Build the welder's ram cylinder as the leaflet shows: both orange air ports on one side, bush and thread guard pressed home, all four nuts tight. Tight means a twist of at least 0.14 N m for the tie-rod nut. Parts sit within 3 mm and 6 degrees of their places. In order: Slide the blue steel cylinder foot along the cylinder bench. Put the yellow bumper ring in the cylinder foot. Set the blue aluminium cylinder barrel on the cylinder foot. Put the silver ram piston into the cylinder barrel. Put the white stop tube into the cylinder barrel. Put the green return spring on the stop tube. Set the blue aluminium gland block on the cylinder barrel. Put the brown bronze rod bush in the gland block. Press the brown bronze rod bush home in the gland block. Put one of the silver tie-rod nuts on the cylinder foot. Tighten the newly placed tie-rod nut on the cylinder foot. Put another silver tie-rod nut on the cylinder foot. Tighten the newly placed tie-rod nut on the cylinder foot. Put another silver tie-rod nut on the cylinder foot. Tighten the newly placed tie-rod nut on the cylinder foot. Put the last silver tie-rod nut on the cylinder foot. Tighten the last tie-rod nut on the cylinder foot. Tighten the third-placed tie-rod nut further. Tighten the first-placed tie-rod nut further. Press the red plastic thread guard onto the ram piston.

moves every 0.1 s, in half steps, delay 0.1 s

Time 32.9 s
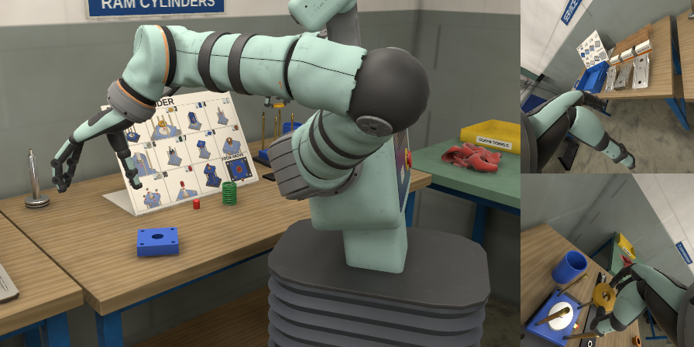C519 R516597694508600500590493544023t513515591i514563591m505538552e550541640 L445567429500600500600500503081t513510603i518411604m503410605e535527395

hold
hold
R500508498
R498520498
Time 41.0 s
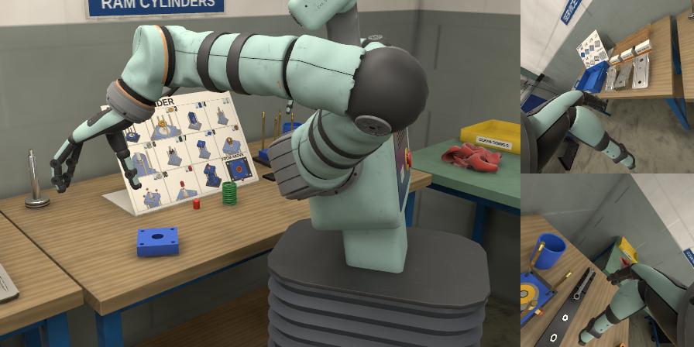C519 R535594675505600501582495557080t513487602i518586605m503589605e583545636 L445567429500600500600500503081t513510603i518411604m503410605e535527395

R535498487498492500500m500501500
R562498512498482500500e558494468
R578500544498476502500e563486459
R561502579499476504500e531486478
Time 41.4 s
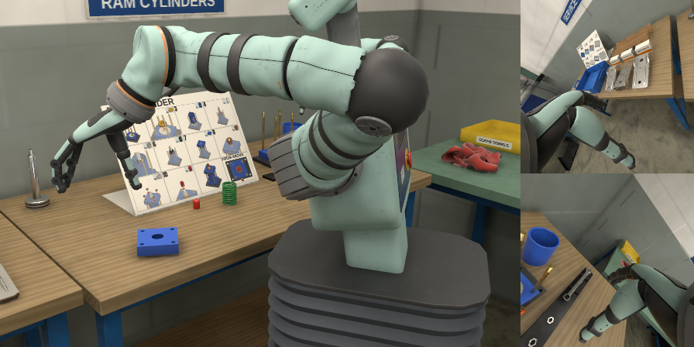C519 R547595679505600500574496567080t513489603i518589604m503590605e594544630 L445567429500600500600500503081t513510603i518411604m503410605e535527395

R528510603499476504500
R486522609500478502500
R455532605502478502500
R438536599503478504500
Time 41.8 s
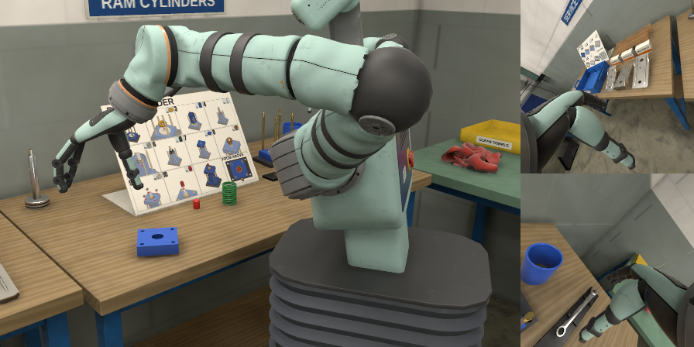C519 R546600702503600499562499578080t513489603i518589604m503590605e586544635 L445567429500600500600500503081t513510603i518411604m503410605e534527395

R435536589503480504500
R441530576503482504500
R450524563504484503500
R464516547504488503500
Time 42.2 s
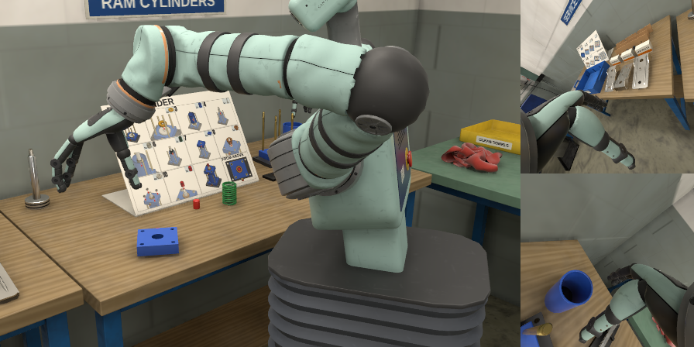C519 R533608719501600499551501586080t513489603i518589604m503590605e566548641 L445567429500600500600500503081t513510603i518411604m503410605e535527395

R476508529
R488502514
R496498503502498500500
R502496498502498500500
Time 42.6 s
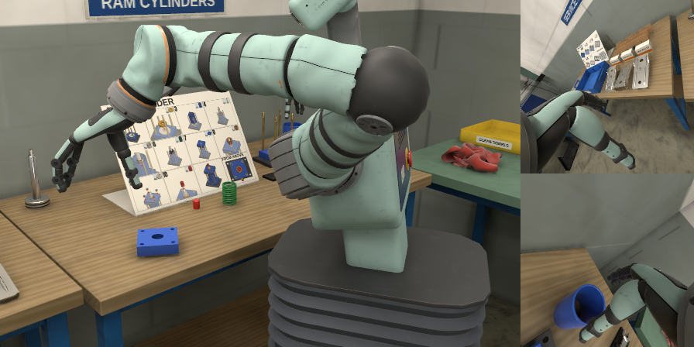C519 R529610723500600499548501588080t513489603i518589604m503590605e560550642 L445567429500600500600500503081t513510603i518411604m503410605e535527395

hold
hold
R500496498
hold
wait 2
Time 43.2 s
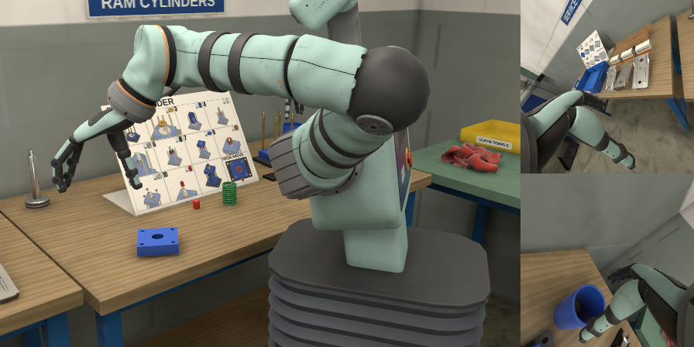C519 R529609723500600500548500588080t513489603i518589604m503590605e561550642 L445567429500600500600500503081t513510603i518411604m503410605e535527395

R502516498
R502538498
R500548500
R500548498
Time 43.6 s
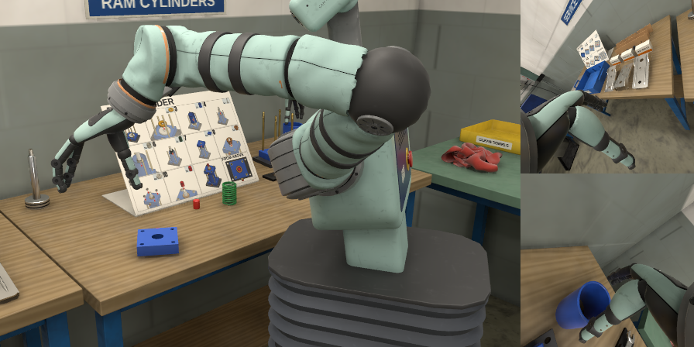C519 R529617724500600500548500588080t513489603i518589604m503590605e559553643 L445567429500600500600500503081t513510603i518411604m503410605e535527395

R502536498
R502522498
R502508498
hold
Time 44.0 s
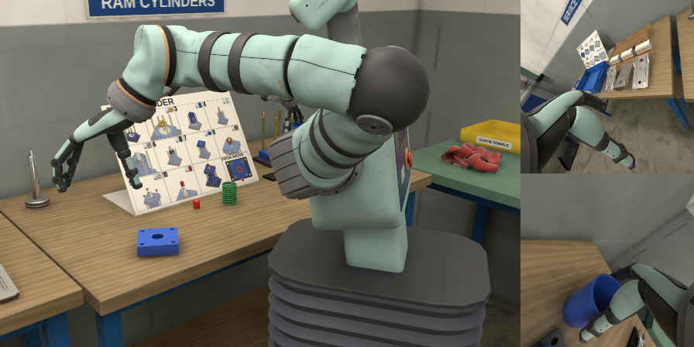C519 R529623724500600500548500588080t513489603i518589604m503590605e557555644 L445567429500600500600500503081t513510603i518411604m503410605e535527395

R502496498
hold
Rt500502501m500497500
Rt500505501i500498501m500495500
hold
Rt500504501i500497501m500495500
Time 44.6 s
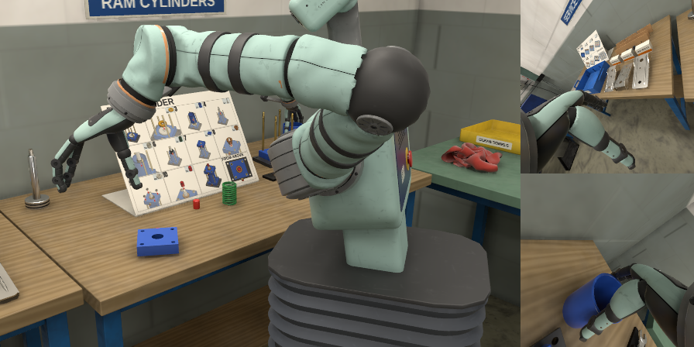C519 R529623723500600500548500588080t513491604i518589604m503586605e557555644 L445567429500600500600500503081t513510603i518411604m503410605e535527395

Rt500500501i500502499m500495500
Rm500495500
Rm500495500
Rm500495500
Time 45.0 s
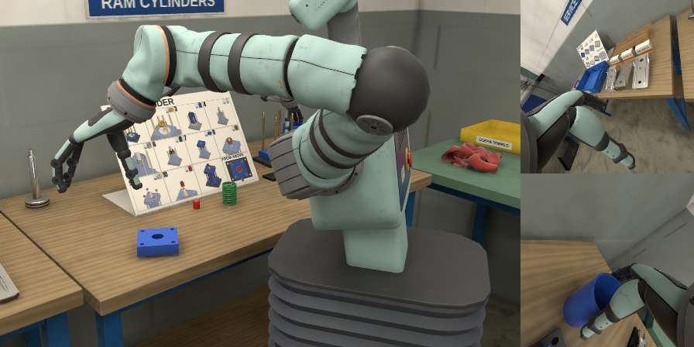C519 R529623724500600500548500588080t513492604i518590604m504581605e557555644 L445567429500600500600500503081t513510603i518411604m503410605e535527395

Rt500508502i500496501m500498500
Rt500523503i500487503m500494500
Rt501537501i499478504m500489499
Rt501536500i499479503m500486499
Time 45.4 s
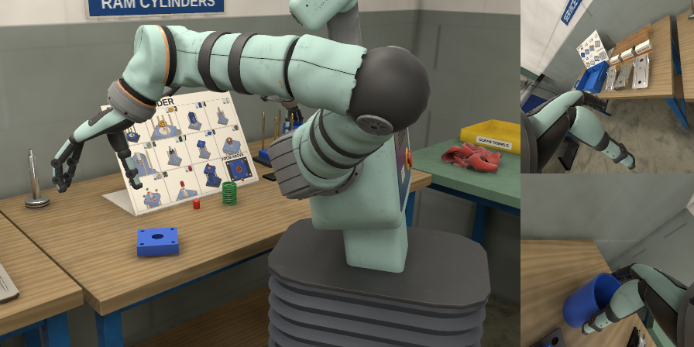C519 R529623723500600500548500588067t513502606i518583605m503580605e557555644 L445567429500600500600500503081t513510603i518411604m503410605e535527395

Rt501533496i499477503m500480497
R502492500m501479497
R502488498
R502478498m501483498
R502468498
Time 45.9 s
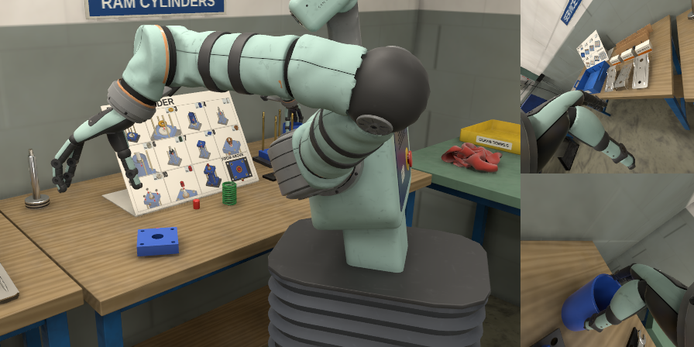C519 R529622724500600500548500588065t513500605i517581607m503576606e558554643 L445567429500600500600500503081t513510603i518411604m503410605e535527395

R501462496t501536497i500480502m500486498
R501456496
R500458498
R500464498
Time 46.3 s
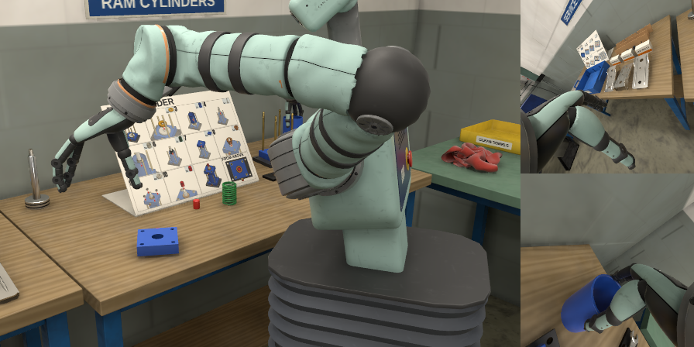C519 R529615724500600500548500588066t512500605i518582606m503576606e560552643 L445567429500600500600500503081t513510603i518411604m503410605e535527395

R502478498
hold
Rt504536497
R501494496
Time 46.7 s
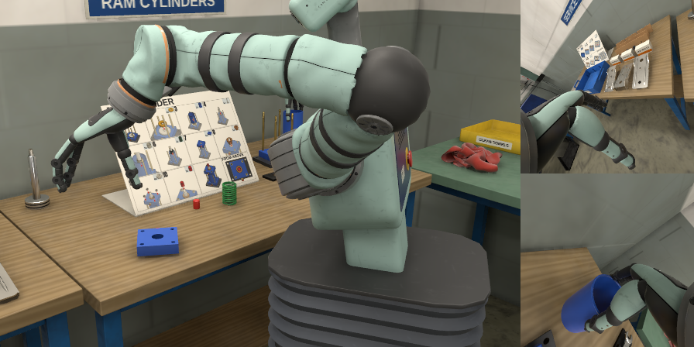C519 R529612724500600500548500588066t511500605i518582606m503576606e560551643 L445567429500600500600500503081t513510603i518411604m503410605e535527395

hold
hold
hold
hold
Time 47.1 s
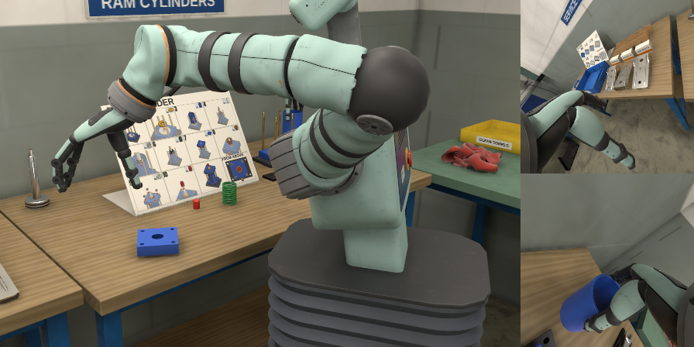C519 R529612724500600500548500588066t513500605i519582606m503576606e560551643 L445567429500600500600500503081t513510603i518411604m503410605e535527395

hold
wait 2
R501474496500504500500
R501450496500508500500i498479502
R499428496500514500500
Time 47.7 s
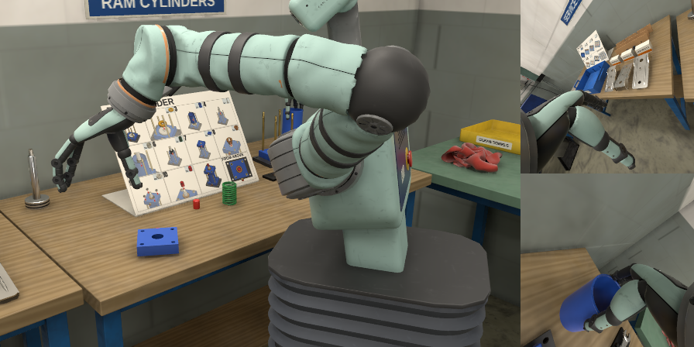C519 R529607723500600500551500586066t513500605i518582606m503576606e560550642 L445567429500600500600500503081t513510603i518411604m503410605e535527395

R499412496500516500500
R499402496500518500500
R499400490500520500500
R488410469502522500500
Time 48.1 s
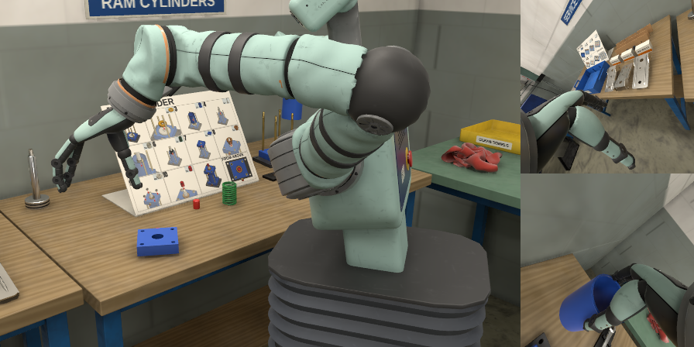C519 R529587723499600500562501579066t513500605i518581607m503575606e556546641 L445567429500600499600500503081t513510603i518411604m503410605e535527395

R475426447502524500500
R466454426500524500500
R461480414500522500500e509478493
R459492415500520500500
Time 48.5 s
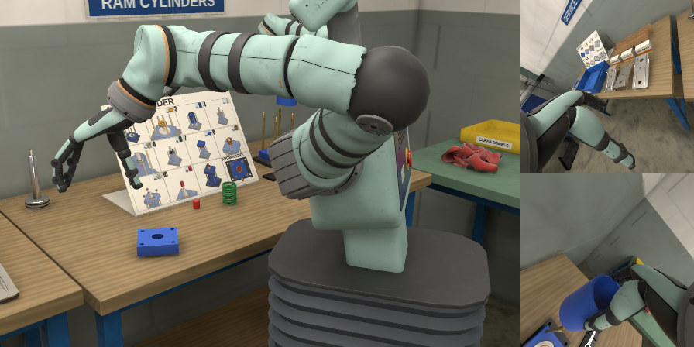C519 R522577709499600501575500567066t513500605i518581607m503575606e558541640 L445567429500600500600500503081t513510603i518411604m503410605e535527395

R464494422498516500500
R472496439498512500500
R482496458498510500500
R491496477
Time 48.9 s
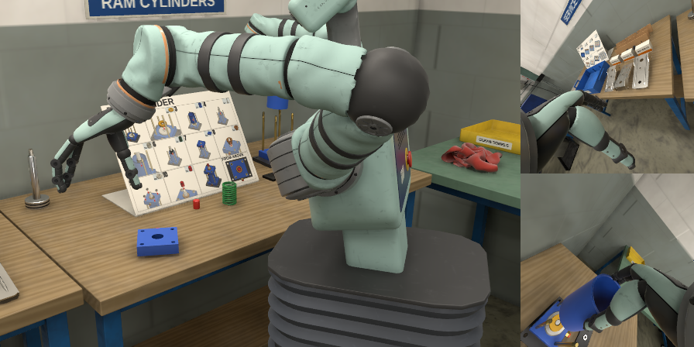C519 R515577696498600502581500559066t513500605i518581607m503575606e559539639 L445567429500600500600500503081t513510603i518411604m503410605e535527395

hold
R501496496
hold
R502498498
R502508498498500498500t501536497i498481502m502487498
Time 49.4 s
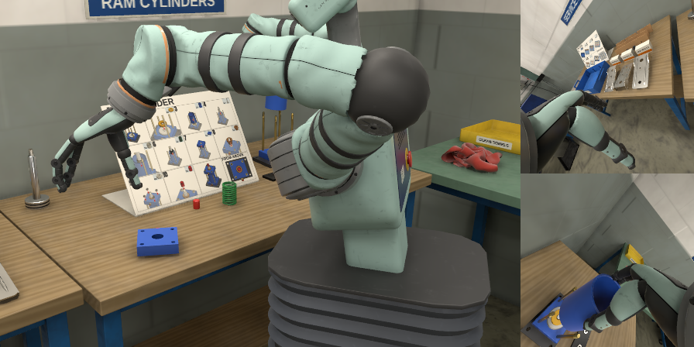C519 R515577695499600501581501558066t513500605i518581607m503575606e559539639 L445567429500600500600500503081t513510603i518411604m503410605e535527395

R501518496
R502532498498500500500
R502544498
R502556498
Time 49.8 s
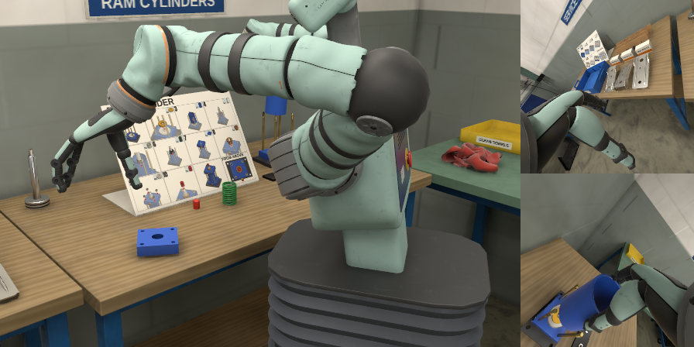C519 R515584694499600499581501558066t513500605i517582606m503576606e558541640 L445567429500600500600500503081t513510603i518411604m503410605e535527395

R502564498
R502566498
R502564498
R502554498
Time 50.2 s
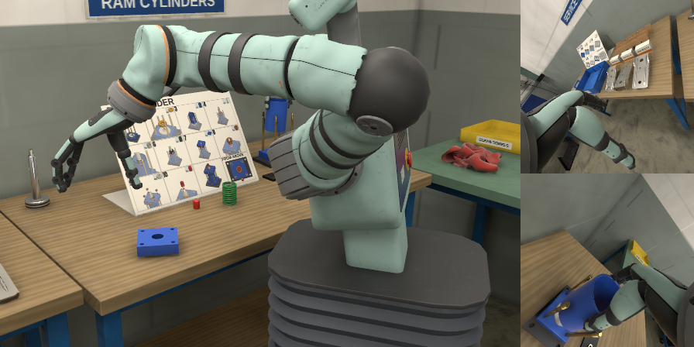C519 R514600695500600499581501558066t513500605i517582606m503576606e558545641 L445567429500600500600500503081t513510603i518411604m503410605e535527395

R501540496
R503528496
R504520497
R502508498
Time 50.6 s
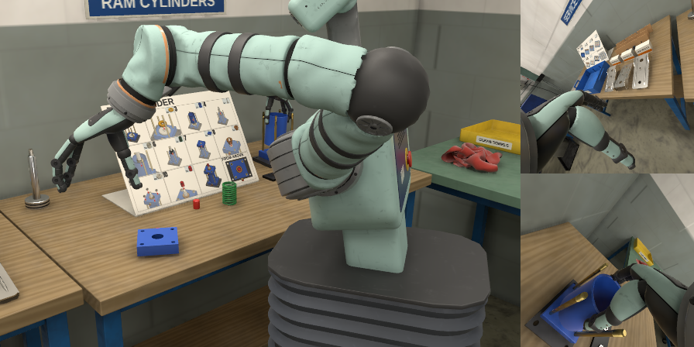C519 R515609694499600499581501558066t513500605i517582606m503576606e557547642 L445567429500600500600500503081t513510603i518411604m503410605e535527395

Rt500536497
hold
hold
hold
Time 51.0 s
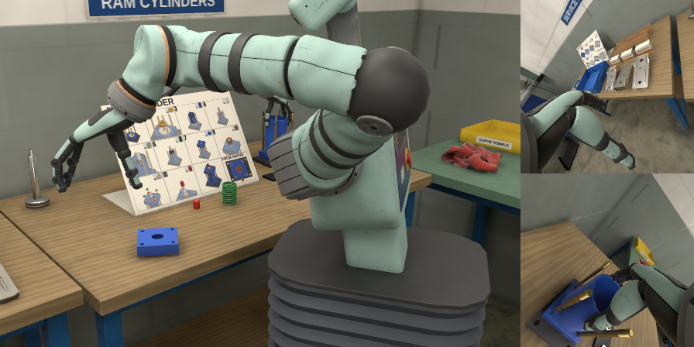C519 R515610694499600499581501558066t512500605i517582606m503576606e557547642 L445567429500600500600500503081t513510603i518411604m503410605e535527395

R502496498
hold
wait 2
R502500500
R502506500500500498500
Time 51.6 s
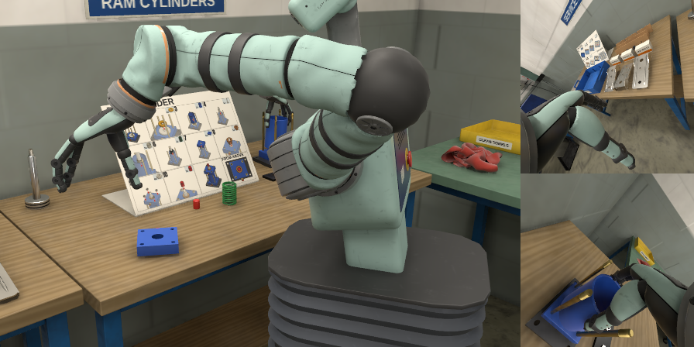C519 R515611694499600499581501558066t512500605i517582606m503576606e557547642 L445567429500600500600500503081t513510603i518411604m503410605e535527395

R502508500
R502508500
R502508498
R502508498
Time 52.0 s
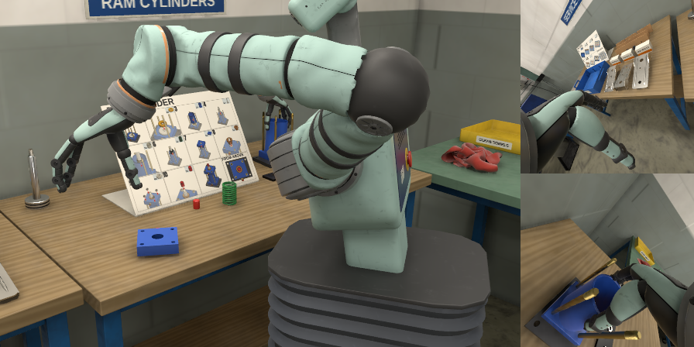C519 R515613695500600499581501558066t512500605i517582606m503576606e556548642 L445567429500600500600500503081t513510603i518411604m503410605e535527395

R502508498
R502508500498500500500
hold
hold
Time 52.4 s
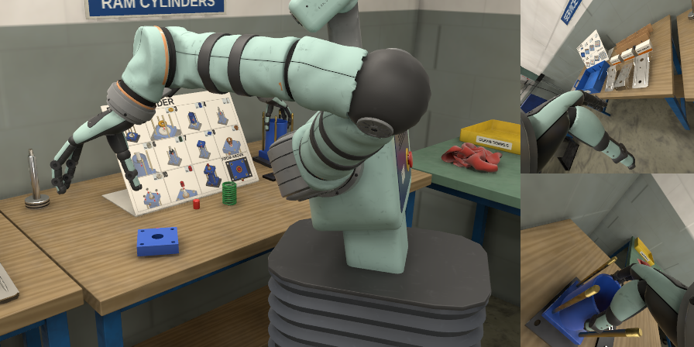C519 R514613694501600499581500558066t512500605i517582606m503576606e555548642 L445567429500600500600500503081t513510603i518411604m503410605e535527395

R504496499
R504486499
R502480502
R502478498
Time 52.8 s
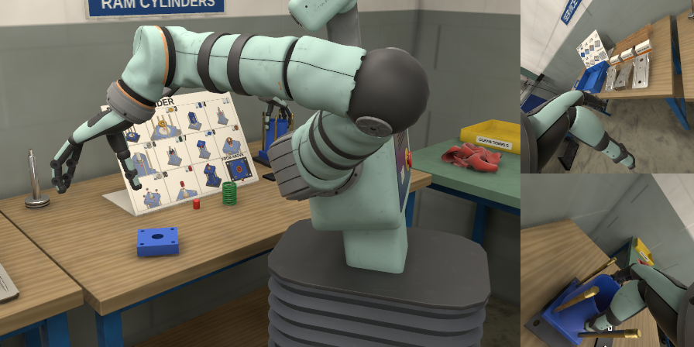C519 R515612695501600499581500558066t512500605i517582606m503576606e556547642 L445567429500600500600500503081t513510603i518411604m503410605e535527395

R501484496
R501490496
hold
hold
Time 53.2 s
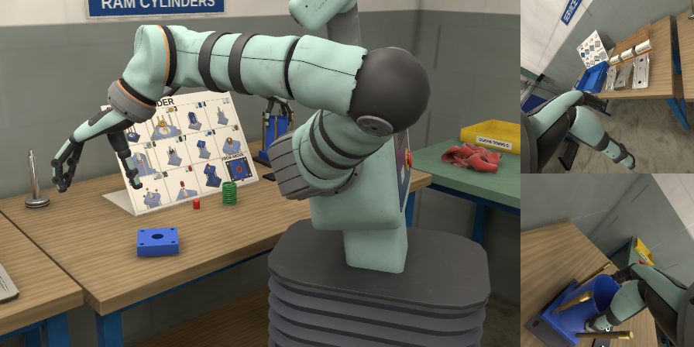C519 R515610695500600498581501558066t512500605i517582606m503576606e556547642 L445567429500600500600500503081t513510603i518411604m503410605e535527395

hold
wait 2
Rt502536497i498481502
R502494498
hold
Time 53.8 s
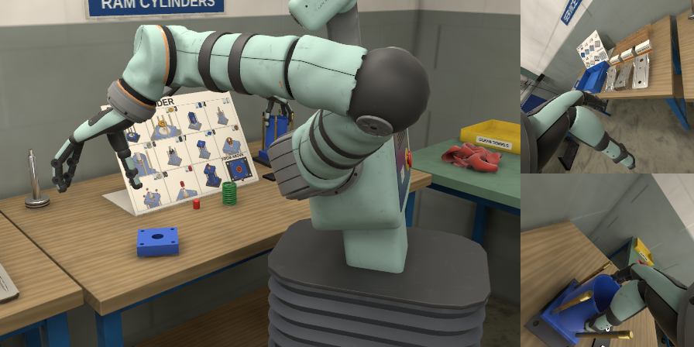C519 R515610695500600498581501558066t512500605i517581606m503576606e556547642 L445567429500600500600500503081t513510603i518411604m503410605e535527395

hold
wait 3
R502498500499500496500
R502502500501500492500
R502504498
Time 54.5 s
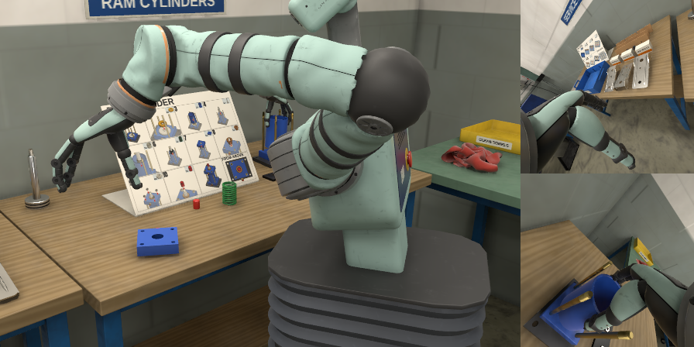C519 R515611695502600498581499558065t513500605i517581607m503576606e555547642 L445567429500600500600500503081t513510603i518411604m503410605e535527395

R502506498
R502508498500500500500
R502508500
R502502500
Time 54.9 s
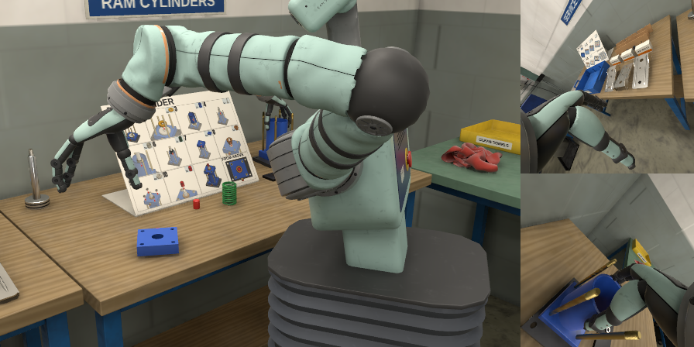C519 R515613695504600498581497558065t513500605i517581607m503576606e554548642 L445567429500600500600500503081t513510603i518411604m503410605e535527395

hold
hold
R499498496t500518501i500491502m501493500
Rt500499500i500499500m500499500
R502496498i499500500m500501500
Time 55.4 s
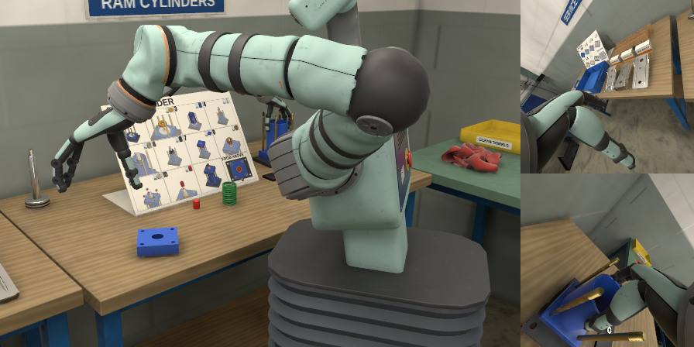C519 R515614695504600499581497558067t513500605i517583606m503576606e553548642 L445567429500600500600500503081t513510603i518411604m503410605e535527395

R502494498t500499500i499499500m500502500
R502482498t500500501i500501500m500502500
R502468498t500499501i500502499m500503500
R502450498t500497500i501508497m500509500
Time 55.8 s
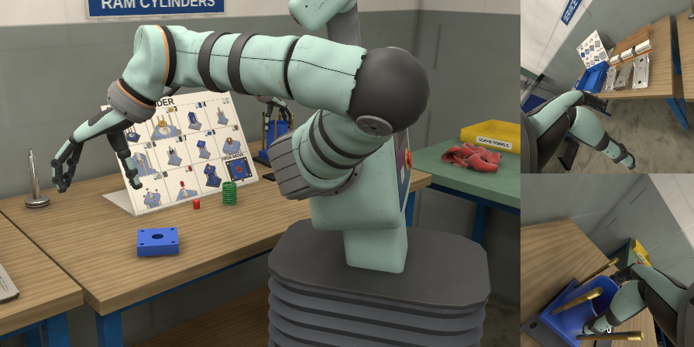C519 R515612695504600499581497558072t512496605i517583606m503578606e554547642 L445567429500600500600500503081t513510603i518411604m503410605e535527395

R502434498t500496499m500510499
R502418500i501507498m500507499
R502404498i501503499
R502396498i501501500
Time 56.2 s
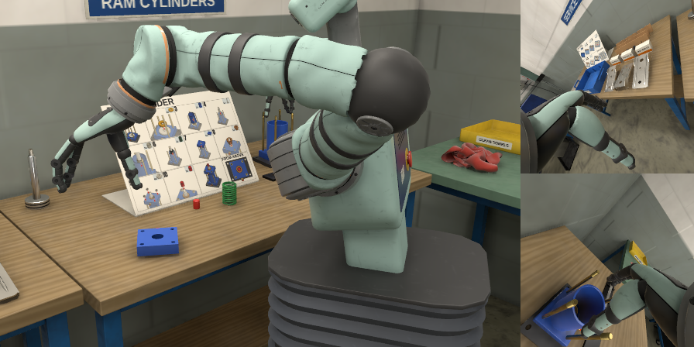C519 R515596695504600499581498558080t512492604i517588605m503588605e557543641 L445567429500600500600500503081t513510603i518411604m503410605e535527395

R502394498t501499500i500499501
R500396498e484462486
R500402498e478456483
R502418498e478462485
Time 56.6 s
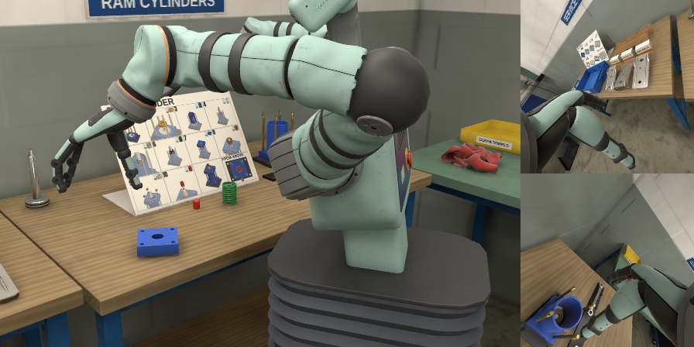C519 R515574695503600498581498558080t513491604i518587605m503588605e554535638 L445567429500600500600500503081t513510603i518411604m503410605e535527395

R504440497e482472488
R502466500
hold
hold
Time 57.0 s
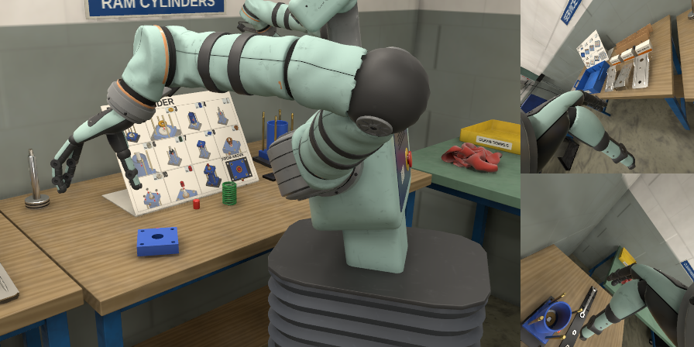C519 R515564695504600498581498558080t513491604i518587605m503588605e552531636 L445567429500600500600500503081t513510603i518411604m503410605e535527395

hold
hold
hold
B502502502
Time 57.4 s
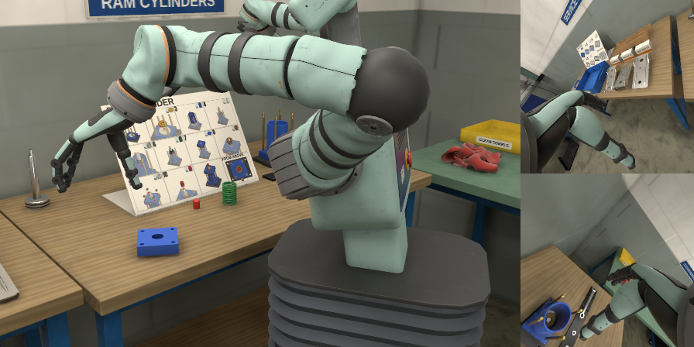C519 R515564695504600499581497558080t513491604i518587605m503588605e552531636 L445567429500600500600500503081t513510603i518411604m503410605e535527395

B507510508
R499496496 B515521516
B522530524
B528538530
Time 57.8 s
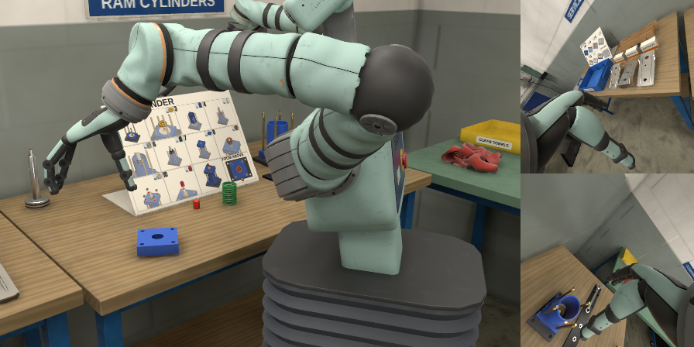C519 R499564688504600498579498562080t513491604i518587605m503588605e538531630 L442566419500600499600500508081t513510603i518411604m503410605e531527388

B533545534
B535549537
B535550539
B534548537
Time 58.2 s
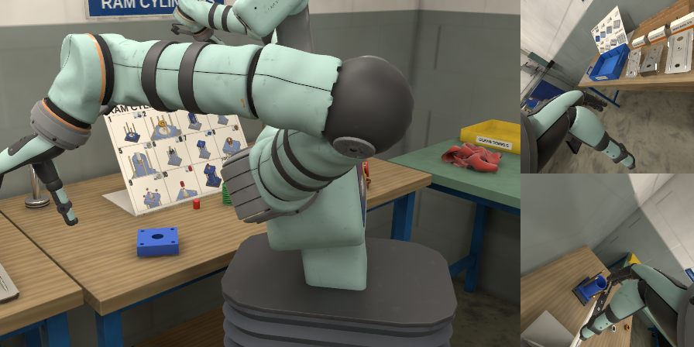C519 R457564663505600499571497570080t513491604i518587605m503588605e504531611 L430567390500600500598500519081t513510603i518411604m503410605e525527370

B531544534
B527538529
B521529523
B514519515
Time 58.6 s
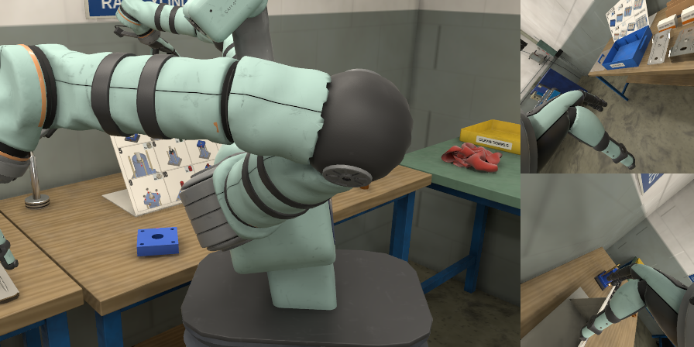C519 R427563640505600500565497576080t513491604i518587605m503588605e479531594 L425568365500600500596500528081t513510603i518411604m503410605e521527356

B506508506
hold
hold
hold
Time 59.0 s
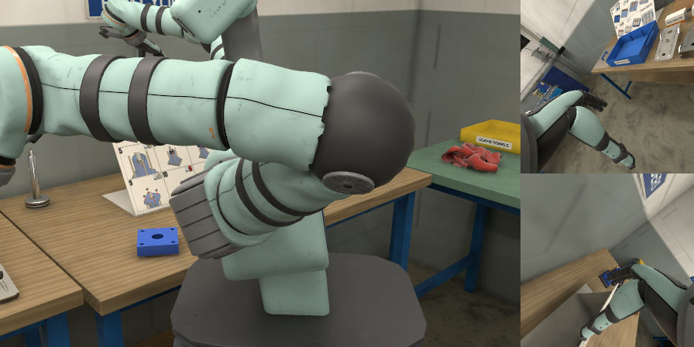C519 R425564639504600499564498577080t513491604i518587605m503588605e476531591 L426566364500600499596500529081t513510603i518411604m503410605e521527354

hold
hold
hold
hold
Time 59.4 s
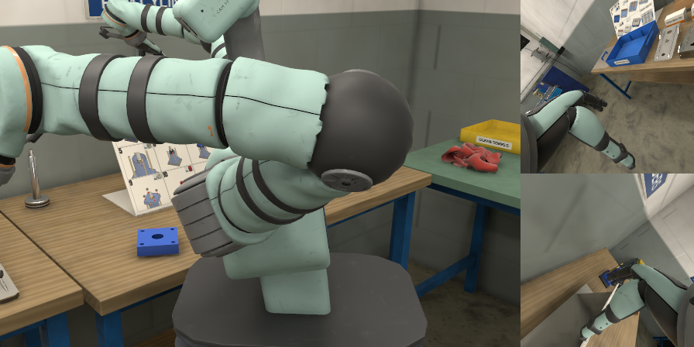C519 R424564638505600500564497577080t513491604i518587605m503588605e475531591 L424567363500600500596500529081t513510603i518411604m503410605e520527354

hold
hold
R486504488500492500500t500502501i500496501m500498500
R466512474500482500500t500507501i500490501m500492500
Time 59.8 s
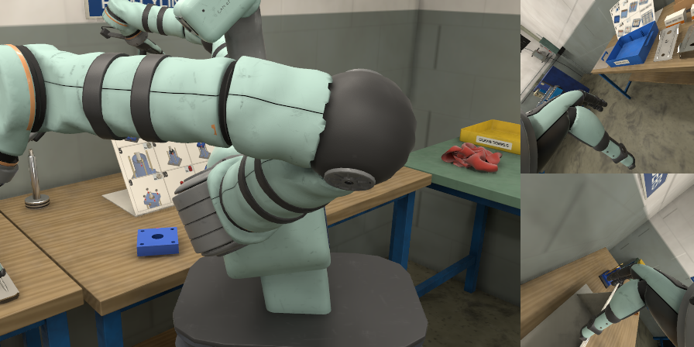C519 R423564638504600500562498578080t513492604i518587605m503588605e475531591 L425567364500600500596500529081t513510603i518411604m503410605e520527354

R449520462500474500500t500512500i500487500m500488500
R433526452498468502500t499512500i500489500m500488500
R422532446498460502500t499510499i500492499m500489500
R418536440498456502500t500504500i500495500m500495500
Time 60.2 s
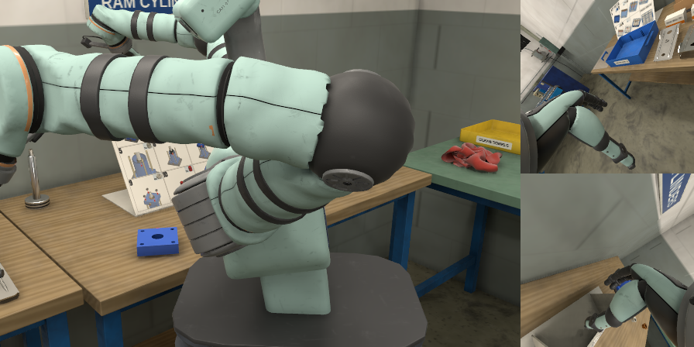C519 R408571628505600500541498591056t513505605i517573605m503574605e470533590 L425567364500600500596500529081t513510603i518411604m503410605e520527354

R413538437499456504500i501500500m500499500
R411538437499456504500t500508500i500496500m500498500
R413538439499456504500t500502500i500499500
R413538439499454504500t500506500i500495500
